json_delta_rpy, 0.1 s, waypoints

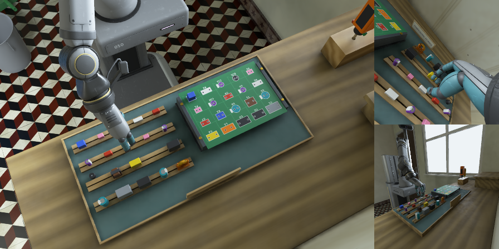R 480 -133 81, 0 0 -100, 100 4 0, 19, tips 13 23 104, 20 55 106, 5 55 106. Base. Camera 778 -122 796, -34 17 -92, 44 90 1

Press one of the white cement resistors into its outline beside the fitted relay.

{"arm": {"position": {"x": 0.7, "y": -3.4, "z": -6.3}, "rotation": {"roll": -0.1, "pitch": 0.0, "yaw": -0.9}, "thumb": {"thumb_x": 0.2, "thumb_y": 0.1, "thumb_z": 0.0}, "index": {"index_x": 0.0, "index_y": -0.1, "index_z": 0.0}, "middle": {"middle_x": 0.0, "middle_y": -0.1, "middle_z": 0.0}}, "base": {"forward": 0.0, "left": -0.1, "turn_left": 0.0}}
